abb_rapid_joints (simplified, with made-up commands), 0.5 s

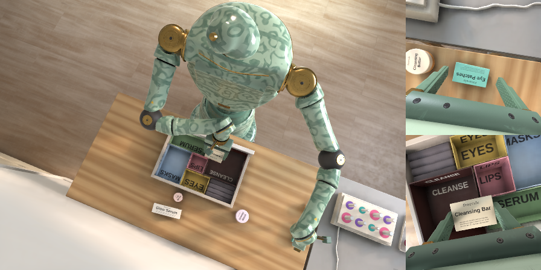R joints 74 6 -88 115 95 -133 -27, 377 36 868, 34 -1 -94, -3 -100 0, 79. L joints 67 47 -55 64 83 -109 -50, 577 502 839, 3 33 -94, 99 -10 0, 100. Torso joints 285. Base. Camera 609 74 2094, -23 -9 -97, -35 94 -1
T_ROB_R: MoveAbsJ [73.8,5.7,-88.5,114.7,95.3,-132.7,-26.9], v10, fine, tool0;
T_ROB_R: g_MoveTo 78.7;
T_ROB_L: MoveAbsJ [67.0,47.5,-55.4,63.6,82.6,-109.3,-50.5], v10, fine, tool0;
T_ROB_L: g_MoveTo 100.4;
Set_torso [285.2];
Set_base [0.0,0.0,0.0];

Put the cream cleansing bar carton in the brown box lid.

T_ROB_R: MoveAbsJ [73.4,-3.1,-88.8,107.1,94.8,-132.7,-26.7], v150, fine, tool0;
T_ROB_R: g_MoveTo 76.1;
T_ROB_L: MoveAbsJ [66.9,47.4,-55.4,63.5,82.5,-109.2,-50.6], v10, fine, tool0;
Set_base [0.0,-0.1,0.0];
